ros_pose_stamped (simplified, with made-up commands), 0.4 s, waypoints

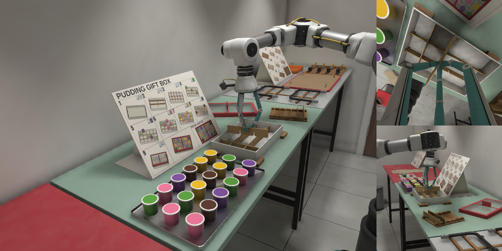R 495 -60 74, -7 1 -100, -7 -100 -1, 0, tips 0 -7 199, 4 3 199, -4 3 199. Base. Camera 157 882 482, 50 -78 -37, -85 -52 -4
pose: {position: {x: 0.4948, y: -0.0601, z: 0.0742}, orientation: {x: -0.999, y: 0.035, z: 0.037, w: 0.006}}
gripper: {position: 0.0000}
thumb: {thumb_x: 0.0000, thumb_y: -0.0072, thumb_z: 0.1990}
index: {index_x: 0.0045, index_y: 0.0033, index_z: 0.1989}
middle: {middle_x: -0.0039, middle_y: 0.0033, middle_z: 0.1990}
base: {forward: 0.0000, left: 0.0000, turn_left: 0.000}

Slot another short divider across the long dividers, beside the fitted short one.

pose: {position: {x: 0.4972, y: -0.0609, z: 0.0658}, orientation: {x: -0.999, y: 0.035, z: 0.030, w: 0.004}}
gripper: {position: 0.0091}
thumb: {thumb_x: 0.0000, thumb_y: 0.0061, thumb_z: 0.1941}
index: {index_x: -0.0114, index_y: -0.0064, index_z: 0.1913}
middle: {middle_x: 0.0113, middle_y: -0.0064, middle_z: 0.1914}
